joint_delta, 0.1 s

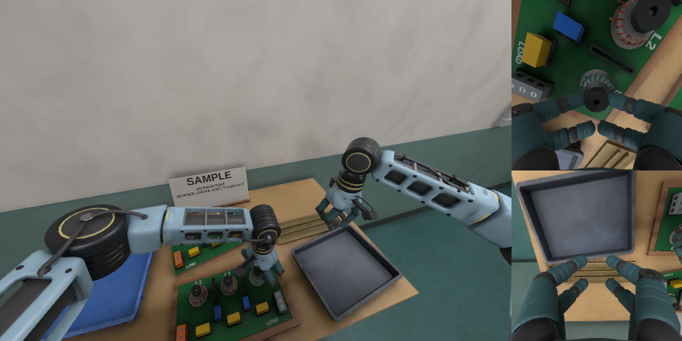R joints 72 72 -64 117 90 -101 -52, 415 -305 176, 0 0 -100, -9 100 0, 24, tips 19 -20 131, 19 20 131, -19 20 131, -19 -21 131. L joints 86 1 -104 88 -94 76 122, 381 -82 37, 0 0 -100, 83 55 0, 20, tips 19 18 109, 19 -18 109, -19 -9 104, -19 9 105. Torso joints 653. Base. Camera 140 -19 589, 80 -15 -58, -19 -98 0

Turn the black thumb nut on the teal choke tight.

R500500500501500500500500t500500500i500500500m500499500r500500500 L505493492516501495158486t500494497i500509494m500500500r500500500 B500500500
